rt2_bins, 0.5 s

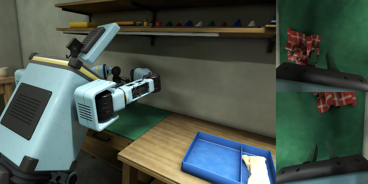R 614 -73 91, 5 6 -100, 100 0 5, 30. L 612 81 91, 6 -7 -100, -100 1 -6, 28. Base. Camera -462 -758 513, 82 50 -27, 53 -84 5

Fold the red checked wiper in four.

0 128 128 128 128 128 128 186 128 128 128 128 128 128 189 137 183 135
